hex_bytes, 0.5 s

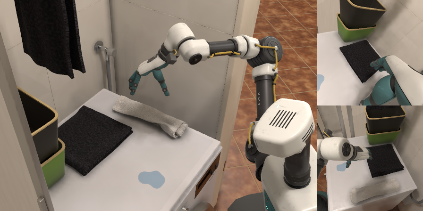R -19 774 967, 4 99 -14, -99 6 14, 96, tips 15 -12 123, 21 106 124, 4 106 125, -13 107 122, -28 104 102. Camera 1029, 1 65 76, 100 -1 0

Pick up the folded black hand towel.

7ADCB9A527957869BD000800800800800800800800800800800800800800800800
